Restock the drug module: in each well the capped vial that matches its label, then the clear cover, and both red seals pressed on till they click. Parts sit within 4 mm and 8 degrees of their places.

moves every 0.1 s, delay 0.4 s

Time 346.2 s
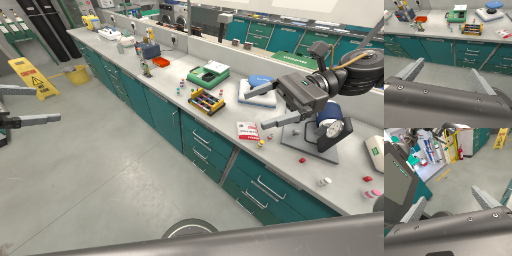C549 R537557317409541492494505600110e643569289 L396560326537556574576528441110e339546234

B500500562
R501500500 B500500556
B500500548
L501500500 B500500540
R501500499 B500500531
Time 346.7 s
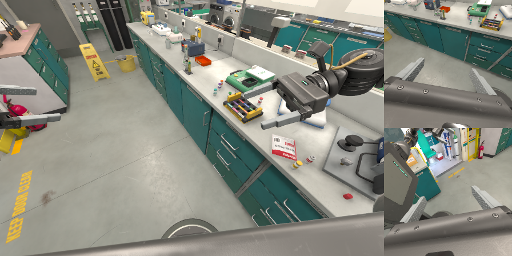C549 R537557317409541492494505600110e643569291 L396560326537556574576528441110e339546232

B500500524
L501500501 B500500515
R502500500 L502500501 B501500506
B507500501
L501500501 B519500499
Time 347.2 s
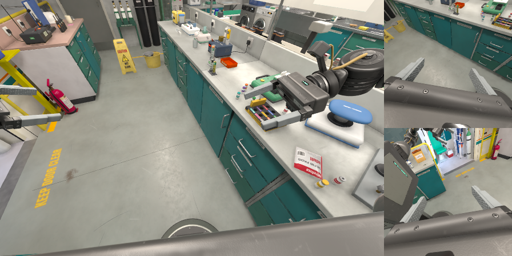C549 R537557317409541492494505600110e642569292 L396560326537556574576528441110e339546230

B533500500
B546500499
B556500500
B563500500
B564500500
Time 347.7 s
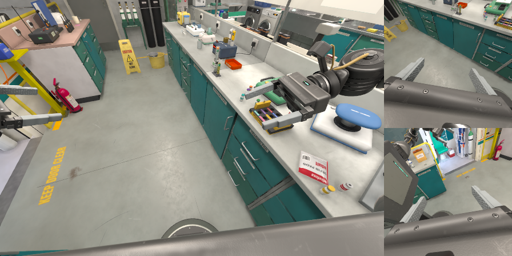C549 R538557317409541493494504600110e642569293 L397559327537556575576529441110e339546229

B564500500
B560500500
L500499499 B553500500
B543500500
B531500500
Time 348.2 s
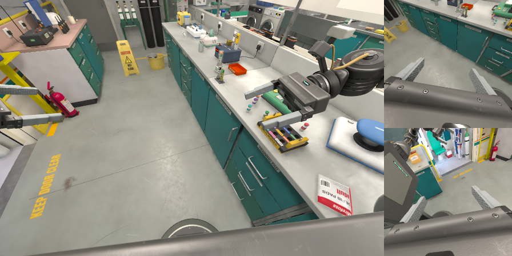C549 R538557317409541492494505600110e642569289 L397560326537556574576528441110e339546226

B516500500
B504500497
B499500491
B499500482
B500500473
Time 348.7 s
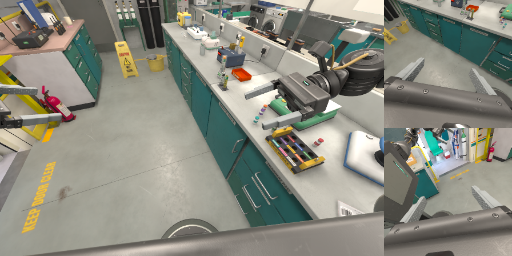C549 R538557317409541492494505600110e642569292 L397560326537556574576528441110e339546228

L501501504 B500500464
R501501502 L502501503 B500500456
B500500448
B500500441
B500500434
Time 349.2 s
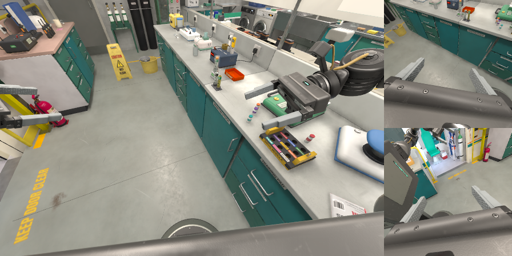C549 R538557317409541493494505600110e641569295 L397560326537556574576528441110e339546227

R501500500 L501500501 B500500428
L501500502 B500500425
B500500420
B500500417
B500500414
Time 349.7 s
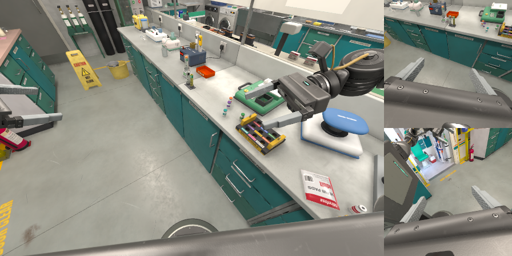C549 R538557317409541493494505600110e640569297 L397560327537556574576528441110e339546226

B500500414
B500500413
B500500414
B500500416
B500500418
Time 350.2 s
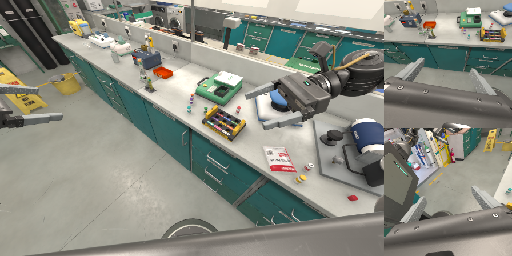C549 R538557317409541492494505600110e640569297 L397560327537556574576528441110e338546225

B500500422
B500500428
B500500432
B500500439
B500500446
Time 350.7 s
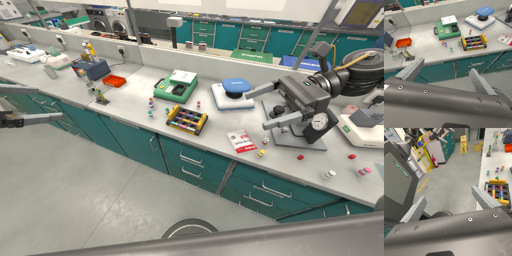C549 R538557317409541493494505600110e640569296 L397560327537556574576528441110e338546226

L499500499 B500500454
R499500500 B500500462
B500500471
L499500499 B500500479
B500500488
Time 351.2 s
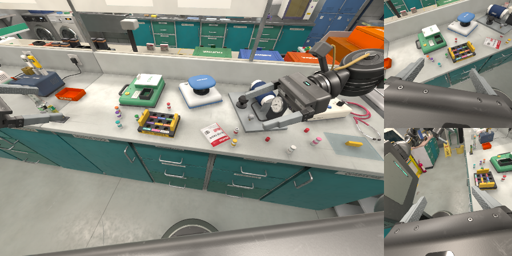C549 R538557317409541493494505600110e642569292 L397560327537556574576528441110e339546230

R499500500 L499500499
hold
hold
hold
hold
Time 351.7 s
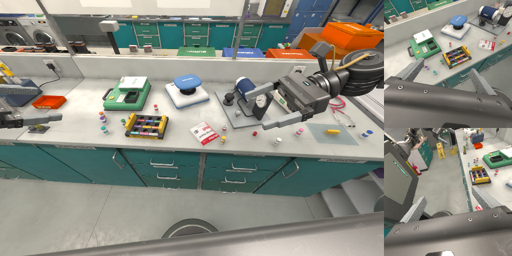C549 R538557317409541493494505600110e642569293 L397560327537556574576528441110e339546229

R505503504499503499500 L499505505499497499460
R509506508498507499500 L497511510497493498460
R515511514497513498500 L494521518495488497460
R519514518496517497500 L492527523494484497460
R523516521496520496500 L491531527493481497460
R524517522495521496500 L491532527493480496466
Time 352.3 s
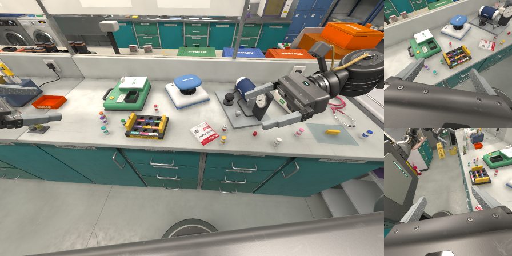C549 R538557317409541493495505600110e642569293 L396560327536556574576528442110e339546230

R524517522495521496500 L491531527493480496500
R524517520495520496500 L490531526493480496500
R524516519495520495500 L491531526493480496500
R525516519495521495500 L491532526493480496500
R525516519495521496500 L491532526493480496500
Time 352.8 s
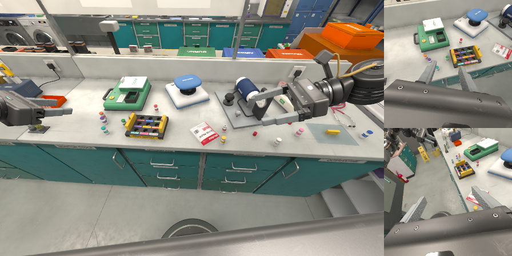C549 R546563325411545512518510598110e649567281 L393571336523561576589519458054e339546242

R525516518496521496500 L491532526493480496500e514500540
R525516517496521496500 L491532526493480496500e516497539
R525515517495521496500e501496497 L491531525493481496500e517495537
R526516516495521496500 L491532524493481496500e518494536
R526515516495521495500 L492532523493482496500e518497535
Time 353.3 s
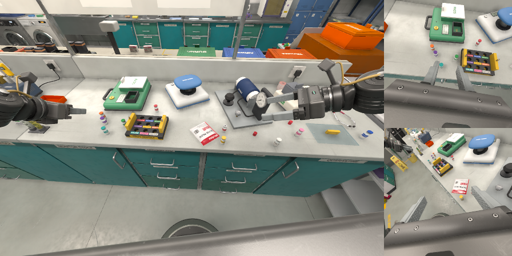C549 R558571335425553538553516583110e653561272 L389587350502570572599508490042e343548260

R526517515495521495500 L493533520494484497500e518503530
R526515515495520496500 L495530516496488497500e514508521
R527517513495520496500e497500510 L496531511497491498500
R528515512495521496500e497494511 L497529508498494499500
R529514511496521495500e497491511 L498524504499496499500
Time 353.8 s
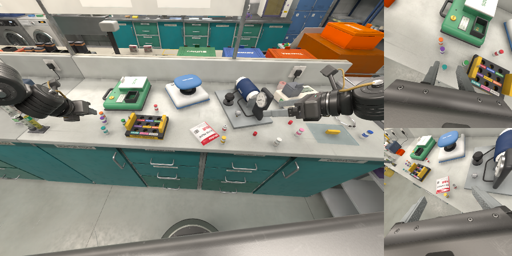C549 R570579343445561556579517559110e654559270 L384603362486578561598502520042e351547277

R528515511496521495500e496495515 L499518502
R528516510495520496500e495495515 L500511500
R528516509495520496500e495489515 L500507500
R528515507495520496500e496480512 Le500502500
R528514506495519496500e496473511 Le500500500
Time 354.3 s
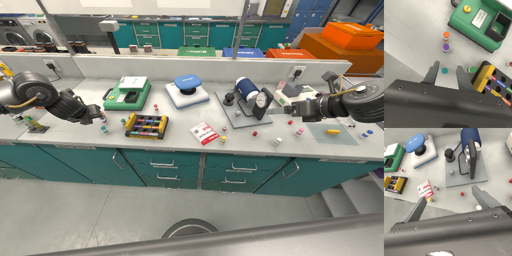C549 R582586349467568565594515531110e652558275 L383615367480582554594500534042e356551285

R528515504495519496500e496471510 Le500500500
R530516503495519496500e494471511 Le500501500
R530515502495520496500e493471512
R531515500495520496500e491472513
R527512498496517496500e491474511
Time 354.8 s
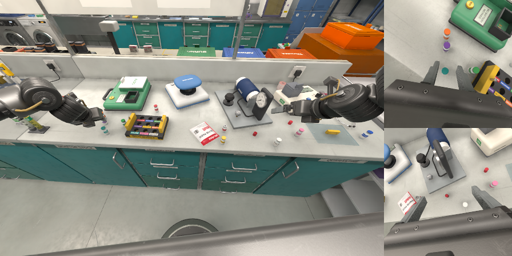C549 R596594354496575566599510495110e650552280 L382620368480582554594500535042e356553285

R521509497497512496500e493482508
R512505498498507498500e496490505
hold
R502501499
hold
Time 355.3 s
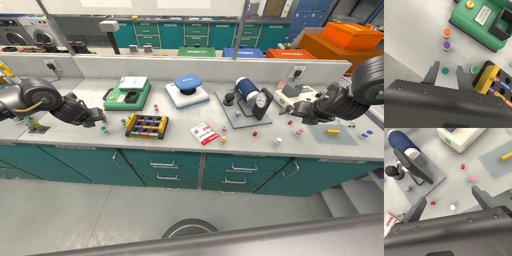C549 R609600355518579558594503467110e647539285 L382620367480582554594500535042e356554285

hold
hold
L500501500500500500492
L500510499
L500520499
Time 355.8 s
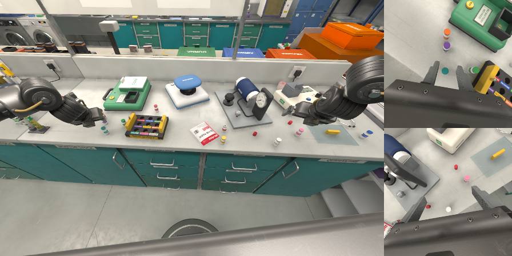C549 R613602355524580555591500459110e646536286 L382620368480582554594500535042e356554285

L499528499
L499529500
L499527499
L500521499
L500512499
L500505500
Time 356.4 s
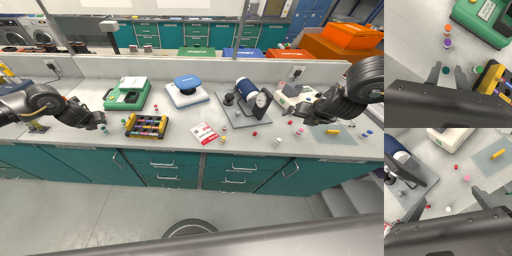C549 R613602354524580555591500459110e646536286 L382626367480582554594500535034e356557285

hold
L500500500500500500481
hold
hold
hold
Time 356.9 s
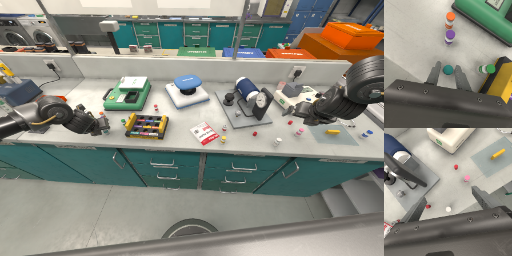C549 R613602354524580555591500459110e646536286 L382635367480582554594500535034e356562284

hold
hold
L500499500500500500493
L500499500500500500504
hold
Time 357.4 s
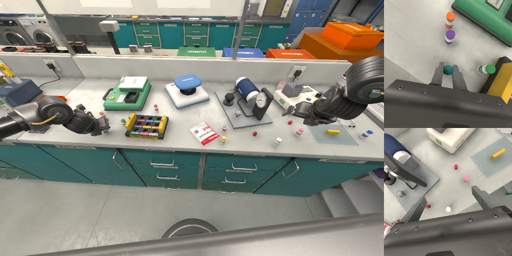C549 R613602354524580555591500459110e646536286 L382635367480582554594500535021e356562285

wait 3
L500491500
L500480500
L501463500e500478502
L505453499
L515449500500501500500
L526454501500502500500e511466515
L540467502499503500500e520460523
L551478503499504500500e529455529
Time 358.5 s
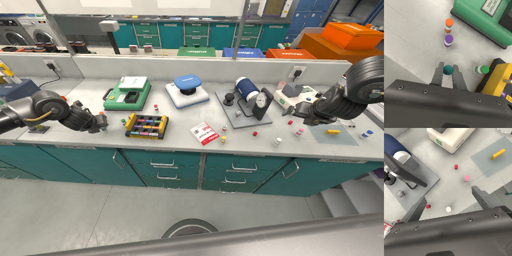C549 R613602354524580555591500459110e646536286 L383628367480582554594500535021e356558285

L558490502499505500500e536462533
L559496502500505500500e538473532
L554504501500504500500e537484530
L547510501500503500500e534490526
L534516501500503500500e527496520
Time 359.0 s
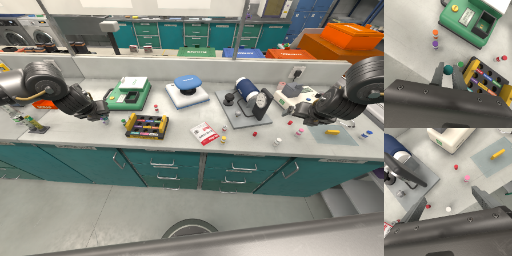C549 R613602355524580555591500459110e646537286 L394610368482582555595500532021e363542293

R499500500 L524523501
L514527500
L507528500
L502523500
L500516500
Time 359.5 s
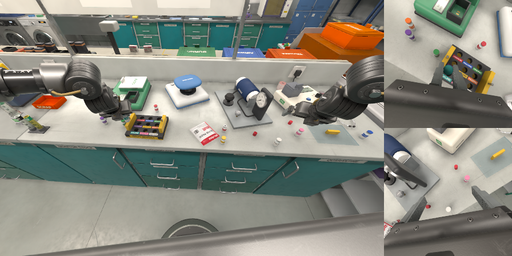C549 R613602354524580555591500459110e646536286 L420611369485582555597500525021e379533306

L500509500
hold
L501502499500501500500
hold
hold
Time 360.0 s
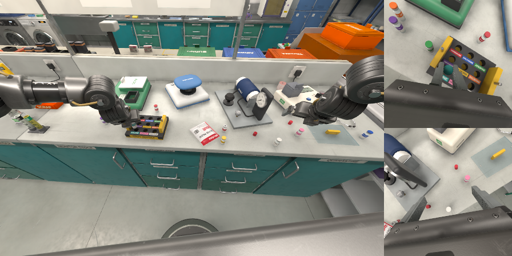C549 R613602354524580555591500459110e646536286 L424623369486582555597500525021e382540309

L499500500
hold
L499501500
L500503500
L499505500
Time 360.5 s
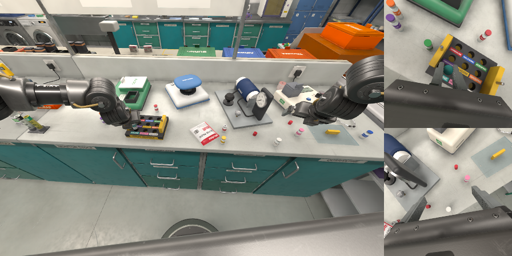C549 R613602354524580555591500459110e646536286 L424624369486582556597500524021e382541309

L499506500
L499506500
L500506499
L500507499
L500507500
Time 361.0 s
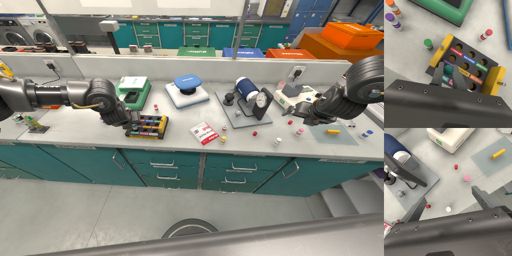C549 R613602354524580555591500459110e646536286 L424625369486582556597500524021e382541309

L500507500
L500506500
L500506499
L500506500
L500506500
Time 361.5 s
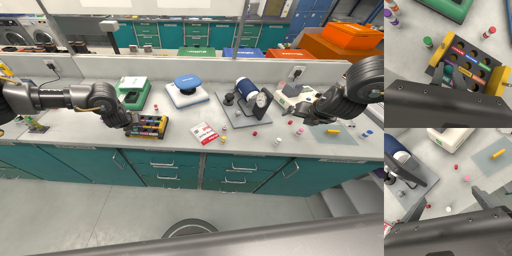C549 R613602354524580555591500459110e646536286 L423628369486582556597500524021e382544309

L500507500500500500510
L500505500500500500505
hold
L500500500
hold
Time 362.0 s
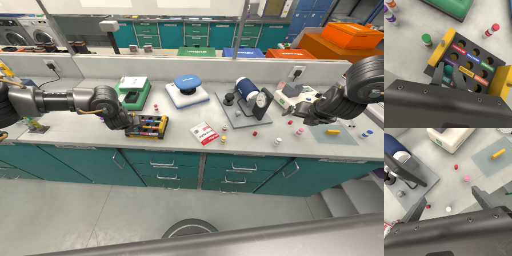C549 R613602354524580555591500459110e646536286 L423631369486582556597500524021e382546310

hold
L500491500
L499480500
L497466501
L493460502500499500516e495471493
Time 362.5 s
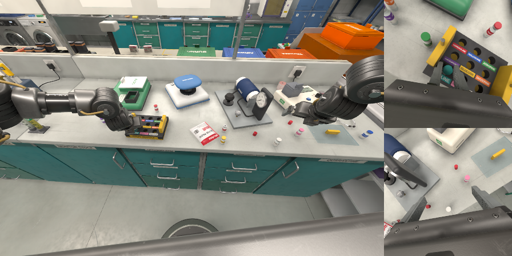C549 R613602354524580555591500459110e646536286 L423632369486582556597500524026e382547310

L483462506500498500500
L471471510500497500500
L457484514500497500500
L448493517500497500500
L443499518500496500500
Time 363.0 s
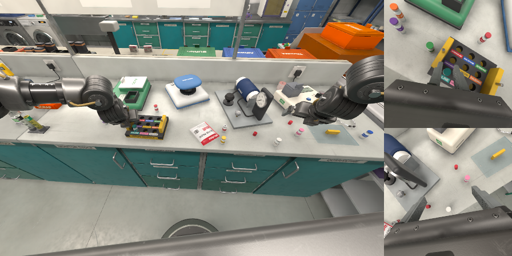C549 R613602354524580555591500459110e646536286 L422622369486582556597500524026e381540308

L443501519500496500500
L443500519500496500500e483504485
L445500519500496500500e487504488
L451503516501496500500e491504492
L460508513501497500500
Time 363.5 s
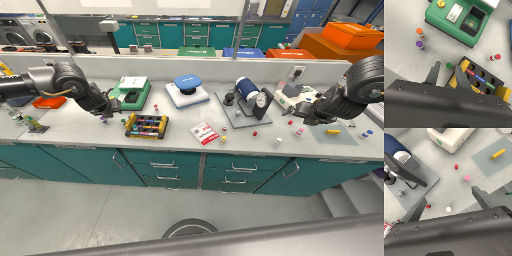C549 R613601354524580555591500459110e646536286 L401614376483582555596500530042e371537300

L470514509501498500500
L479517507500498500500
L488518504
L495513502
L499509500
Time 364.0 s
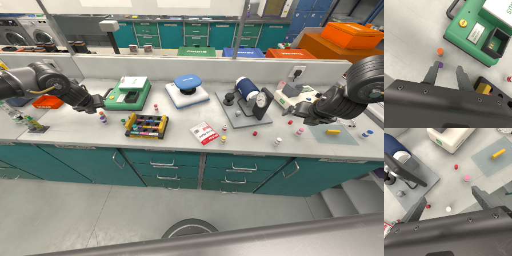C549 R613601354524580555591500459110e646536286 L378616384480582554594500535042e365539295

L500505500
hold
hold
hold
hold
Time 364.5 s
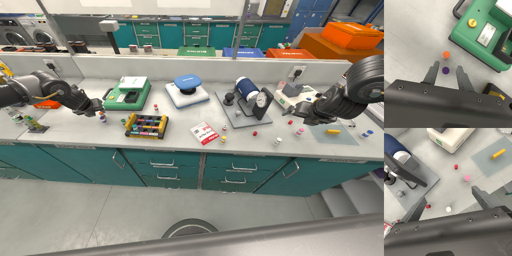C549 R613601354524580555591500459110e646536286 L373623386479582553593500536042e365544295

hold
L500507500500500500492
L500515499
L499522499
L499522500
L499520500
L500516499
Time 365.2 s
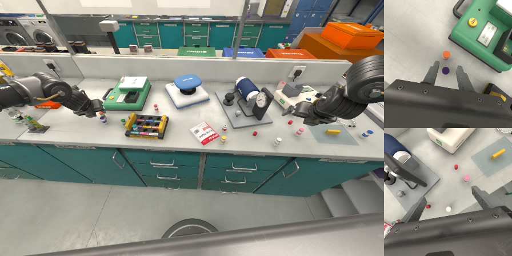C549 R613601355524580555591500459110e646536287 L373624386479582553593500536042e365544295

L500510499
hold
hold
L500500500500500500481
hold
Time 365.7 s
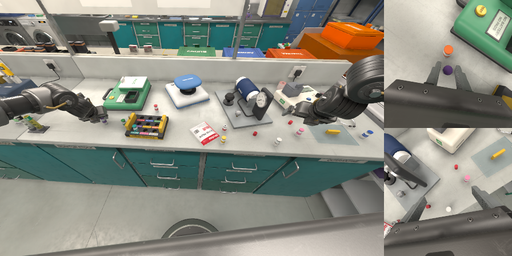C549 R613601354524580555591500459110e646536286 L373634385479582553593500536034e365550296

hold
hold
L500500500500500500493
L500500500500500500504
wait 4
L500490500
L500478500
L500460500
L502449499e498469495
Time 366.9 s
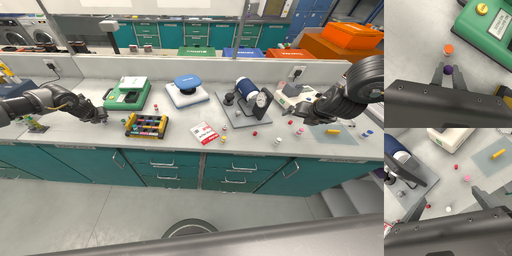C549 R613601354524580555591500459110e646536286 L373634386479582553593500536021e366551297

L509443499500501500500
L518446498
L533457497500502500500
L545469496500503500500
L555484495500504500500
